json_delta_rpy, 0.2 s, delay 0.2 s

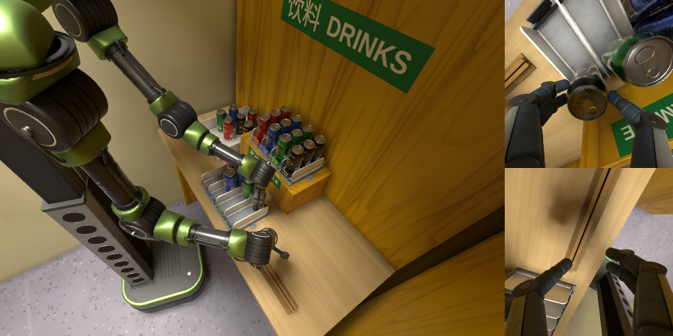R 474 -380 130, 0 0 -100, -71 -70 1, 49, tips 0 -33 145, 12 32 146, -12 33 146. L 546 -125 137, 0 0 -100, 44 90 0, 53, tips 0 35 145, 12 -36 147, -12 -35 146. Base. Camera 293 -662 1010, 23 60 -77, 96 -29 6

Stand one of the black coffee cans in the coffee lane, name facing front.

{"left": {"position": {"x": -0.3, "y": 7.1, "z": 27.1}, "grip": 0.59, "thumb": {"thumb_x": 0.0, "thumb_y": 3.0, "thumb_z": 0.1}, "index": {"index_x": 0.0, "index_y": -1.9, "index_z": 0.0}, "middle": {"middle_x": 0.0, "middle_y": -1.9, "middle_z": 0.0}}}
